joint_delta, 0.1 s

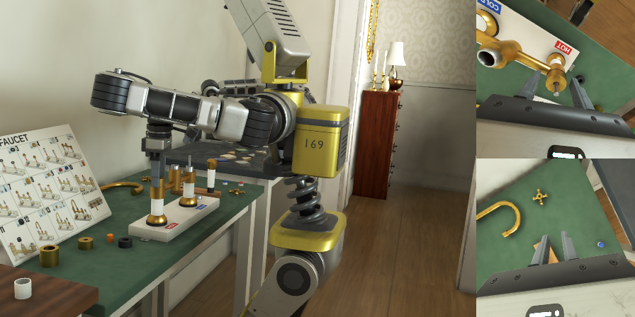R joints 120 73 -122 105 -102 68 49, 489 -400 183, 41 -11 -91, -26 -97 0, 24. L joints 102 32 -101 119 -83 81 -79, 350 83 154, 0 0 -100, -27 96 0, 58. Torso joints 402. Base. Camera -290 1269 502, 32 -92 -20, -94 -34 6

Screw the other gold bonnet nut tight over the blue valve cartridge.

L512502511499518512509500 B500500500
